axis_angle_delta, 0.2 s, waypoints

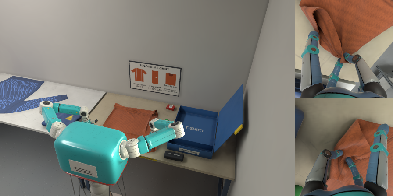R 428 -304 15, 1 0 -100, 8 100 0, 15, tips 0 -13 123, 92 0 112, 0 15 123, -93 0 111. L 383 290 24, 0 0 -100, -42 -91 0, 0, tips 0 7 125, 79 0 121, 0 -6 126, -77 0 121. Base. Camera -911 -691 1456, 77 26 -58, 31 -95 -1

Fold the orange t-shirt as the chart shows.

right position: 0.2 -0.9 -0.2; rotation: 0.64 0.08 0.77 0.1; gripper: 0.0; thumb: 0.0 1.2 -0.7; index: -0.4 0.0 0.3; middle: 0.0 -1.9 -1.1; ring: 0.6 0.0 0.5
left position: -0.4 1.9 0.2; rotation: -0.01 0.01 1.00 5.0; thumb: 0.0 -3.2 -2.7; index: -0.3 0.0 0.1; middle: 0.0 4.3 -4.3; ring: 0.1 0.0 0.0
base: 0.0 0.0 0.0
